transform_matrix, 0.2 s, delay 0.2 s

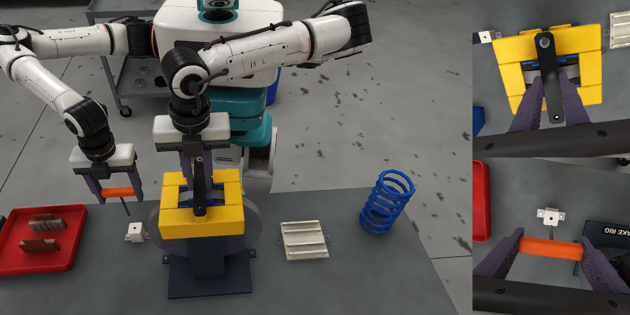R 439 -201 982, 0 0 -100, -19 98 0, 83. L 476 20 1120, 0 0 -100, -20 98 0, 25. Base. Camera 883 148 1641, -68 -9 -73, -12 99 0
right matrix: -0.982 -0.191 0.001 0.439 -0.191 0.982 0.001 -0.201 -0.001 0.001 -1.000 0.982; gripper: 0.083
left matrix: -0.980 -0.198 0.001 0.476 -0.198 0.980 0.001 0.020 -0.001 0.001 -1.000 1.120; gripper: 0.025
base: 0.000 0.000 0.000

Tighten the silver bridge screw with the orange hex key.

right matrix: -0.982 -0.191 0.001 0.439 -0.191 0.982 0.002 -0.201 -0.002 0.001 -1.000 0.982; gripper: 0.073
left matrix: -0.980 -0.197 0.001 0.476 -0.197 0.980 0.001 0.020 -0.001 0.001 -1.000 1.117; gripper: 0.040
